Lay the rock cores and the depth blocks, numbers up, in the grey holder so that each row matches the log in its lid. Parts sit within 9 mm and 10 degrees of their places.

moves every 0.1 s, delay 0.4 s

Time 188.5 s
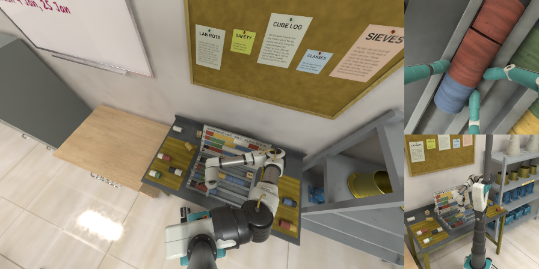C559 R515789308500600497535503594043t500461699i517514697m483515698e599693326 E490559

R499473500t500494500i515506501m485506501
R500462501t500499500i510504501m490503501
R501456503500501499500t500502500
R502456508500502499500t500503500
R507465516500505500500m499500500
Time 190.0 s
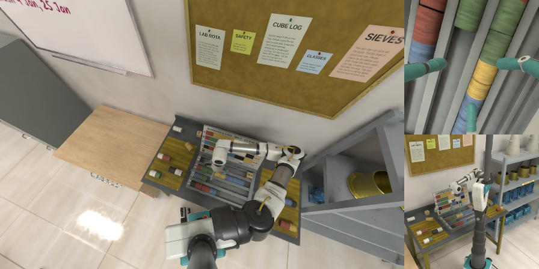C559 R526768331500600497554503584075t500456699i538522699m462522699e612677322 E490559

hold
R500499500500501500500
hold
hold
hold
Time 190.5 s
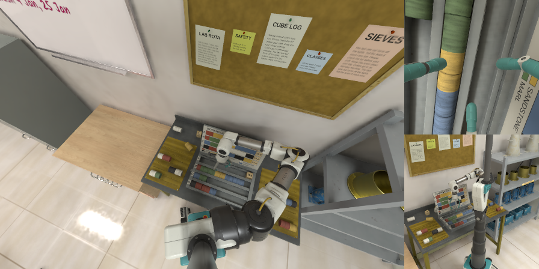C559 R533772345500600497565502576075t500456699i538522699m462522699e614677319 E490559

B501504504
B505514516
B509529531
B512543545
B515552554
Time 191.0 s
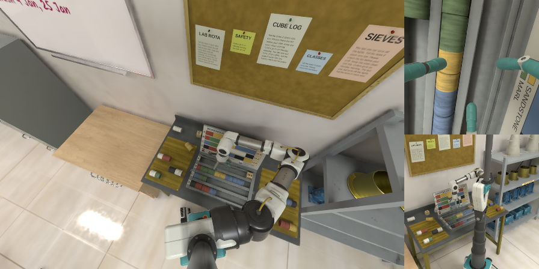C559 R533772346500600497565502576075t500456699i538522699m462522699e614677319 E490559

B516555556
B515550552
B512540544
B508525531
B503510514
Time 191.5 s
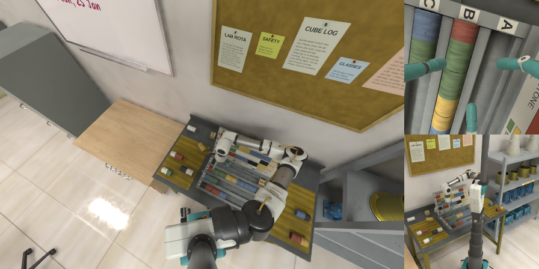C559 R528772345499600497565503576075t500456699i538522699m462522699e606677320 E490559

hold
hold
hold
hold
hold
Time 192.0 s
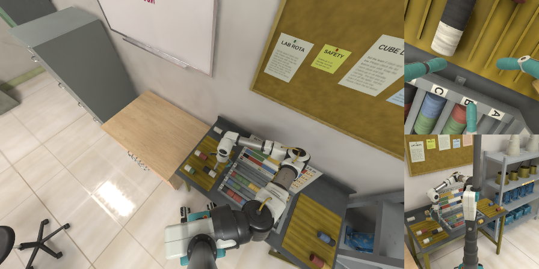C559 R538771346501600497565501576075t500456699i538522699m462522699e622677319 E490559

hold
hold
hold
hold
hold
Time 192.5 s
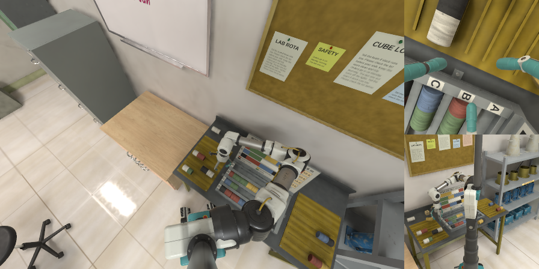C559 R533772345500600497565503576075t500456699i538522699m462522699e613677318 E490559

hold
hold
E494501
E472505
E440511
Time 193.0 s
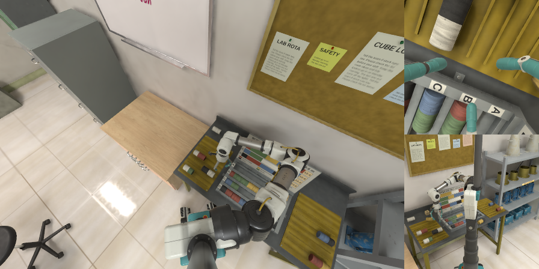C559 R533772346500600497565502576075t500456699i538522699m462522699e614677319 E490559

E406518
E382522
E373524
E381522
E405518
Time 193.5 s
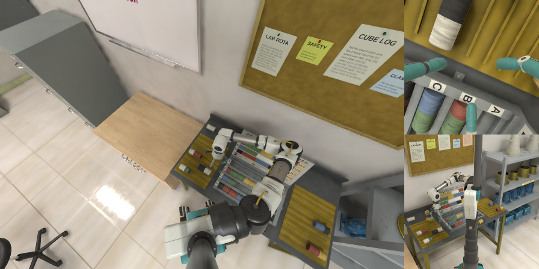C561 R517771349500600497553502585075t500456699i538522699m462522699e600676335 E482561

E440511
hold
hold
hold
hold
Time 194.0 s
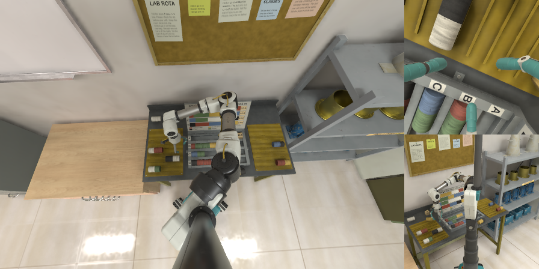C567 R452770341502600498499502600075t500456699i538522699m462522699e530675374 E449567

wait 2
R496497502502503499500t500502500i498499500m502499500
R490496508504506497500t500503500i497498500m503498500
R481494519508513495500t500509499i489493499m511494499
R475493530510519493500t500501500i499499500m502499500
R472493541512526493500t500499500
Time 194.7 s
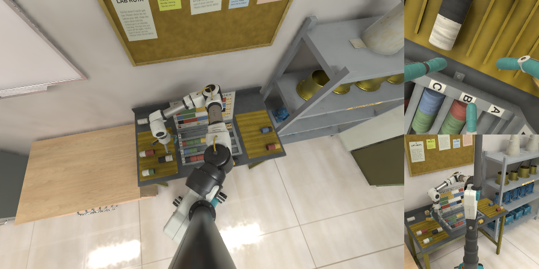C568 R441769336502600498489502599075t500456699i538522699m462522699e516674377 E443568

R472494550512530494500
R475497556510533497500
R479500560507534500500
R485503563505534503500
R489505564503534505500
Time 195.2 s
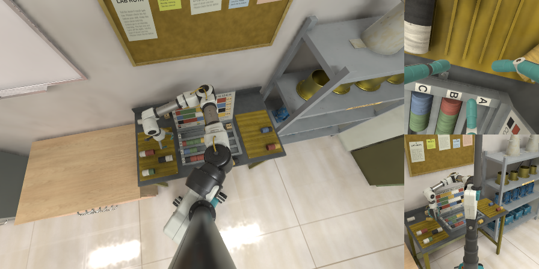C568 R434768346510599507509492599065t500460699i534519699m467519699e505675376 E443568

R493507565502533506500
R495507565501532508500
R498507565500531509500
R500506564499530510500
R502505560499528509500
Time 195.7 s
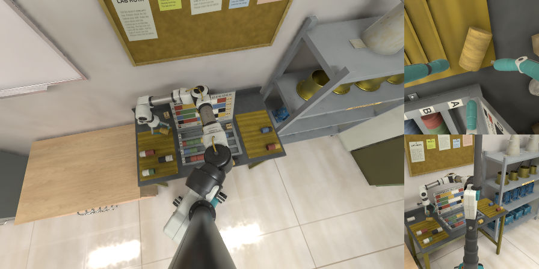C568 R425768375516598509560484578068t500459699i535520699m466520699e501675375 E443568

R502505553499524509500
R501503541499518507500
R501502528499513505500
R500500514
R501499505
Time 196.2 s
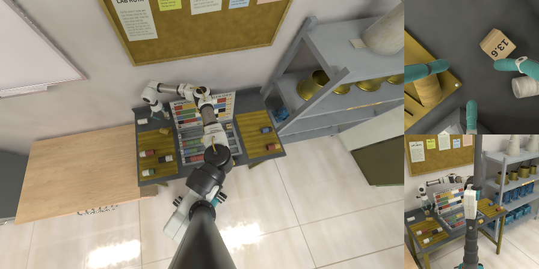C568 R424772400507600502588493547068t500459699i535520699m466520699e502677375 E443568

hold
hold
R500498498
hold
R500501498
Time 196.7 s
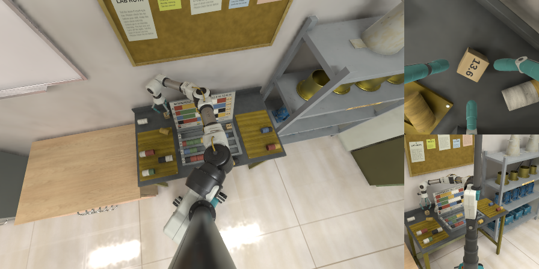C568 R424773412501600499595500530068t500459699i535520699m466520699e502678374 E443568

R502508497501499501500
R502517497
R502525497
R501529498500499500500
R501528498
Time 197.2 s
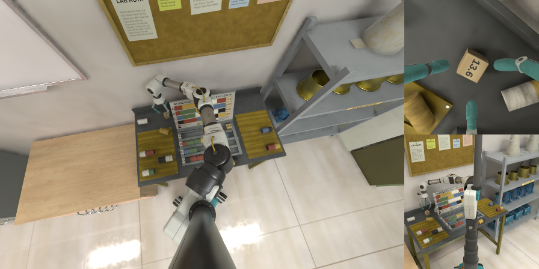C568 R423774412500600500595500530068t500459699i535520699m466520699e502678374 E443568

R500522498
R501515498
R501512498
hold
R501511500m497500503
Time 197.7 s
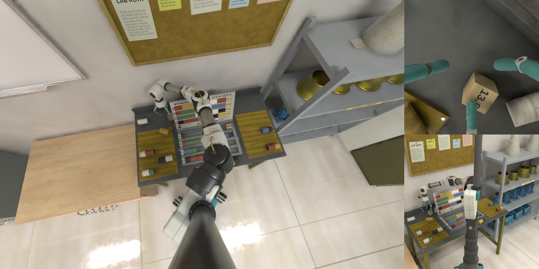C568 R424785412500600500595500531068t500459699i535520699m466520699e500683372 E443568

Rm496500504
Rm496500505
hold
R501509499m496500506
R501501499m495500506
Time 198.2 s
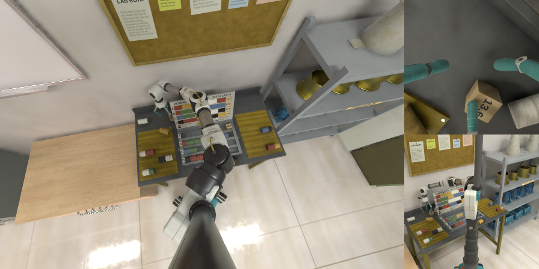C568 R423786413501600499595499531067t500459699i535520699m467520696e497684373 E443568

R501491499
R501473499m494500504
R501456498
R502446497m501500498
R505450496500500501500m503500497
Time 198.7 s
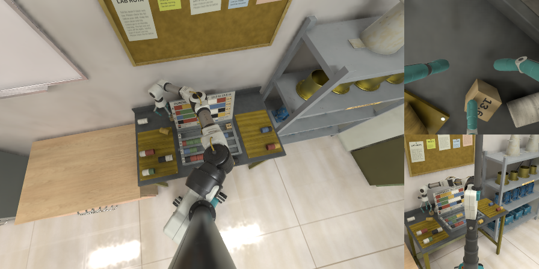C568 R423785413501600499595499532067t500459699i535520699m467520700e497684373 E443568

R511468494498500501500m503500497
R519485493496501502500
R526503492494501502500
R529513492494501502500
R524518493495500502500
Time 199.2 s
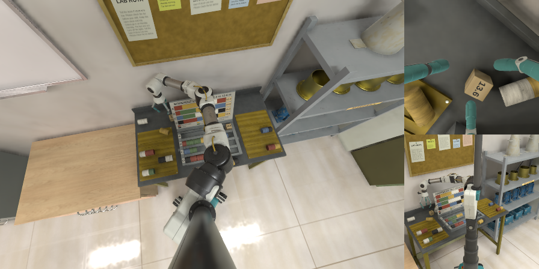C568 R425767411499600500595501532068t500459699i535520699m465520700e506676375 E443568

R517517495496500502500
R510511496
hold
hold
hold
